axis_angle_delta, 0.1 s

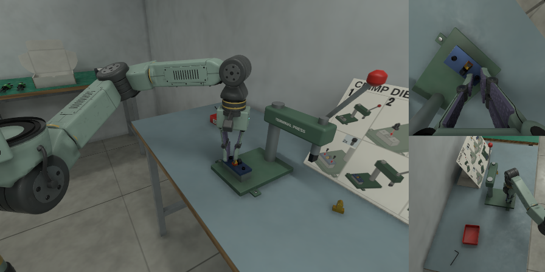R 674 -173 67, 0 0 -100, -39 92 -1, 14. Base. Camera 211 -467 416, 67 58 -47, 65 -76 -1

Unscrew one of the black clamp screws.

position: -0.1 -0.1 0.0; rotation: 0.01 0.00 -1.00 28.5
base: 0.0 0.0 0.0
